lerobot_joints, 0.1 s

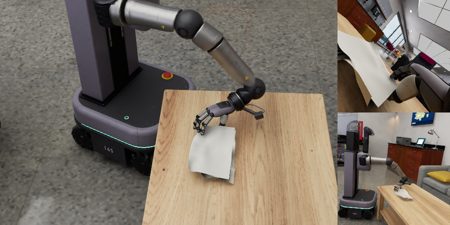R joints 98 -5 6 56 -50 -99 160, 484 -250 451, -19 -49 -85, -57 -65 50, 35, tips 14 19 104, 17 63 106, 4 70 105, -11 78 104. Torso joints 365. Camera 1108 -1379 1699, -42 61 -67, 85 53 -5
{"j1.pos": 98.2, "j2.pos": -4.7, "j3.pos": 5.9, "j4.pos": 56.3, "j5.pos": -50.1, "j6.pos": -98.5, "j7.pos": 160.5, "grip.pos": 43, "thumb_x.pos": 14.3, "thumb_y.pos": 19.0, "thumb_z.pos": 104.0, "index_x.pos": 17.4, "index_y.pos": 62.6, "index_z.pos": 105.6, "middle_x.pos": 3.6, "middle_y.pos": 70.2, "middle_z.pos": 104.7, "ring_x.pos": -11.0, "ring_y.pos": 78.2, "ring_z.pos": 103.8, "t1.pos": 365.3}

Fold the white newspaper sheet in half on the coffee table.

{"j1.pos": 97.9, "j2.pos": -4.7, "j3.pos": 5.9, "j4.pos": 56.2, "j5.pos": -50.1, "j6.pos": -98.5, "j7.pos": 160.4, "grip.pos": 45, "thumb_x.pos": 14.9, "thumb_y.pos": 16.9, "thumb_z.pos": 105.1, "index_x.pos": 17.4, "index_y.pos": 62.5, "index_z.pos": 105.5, "middle_x.pos": 3.6, "middle_y.pos": 67.2, "middle_z.pos": 105.8, "ring_x.pos": -11.0, "ring_y.pos": 74.2, "ring_z.pos": 103.8, "t1.pos": 365.2}
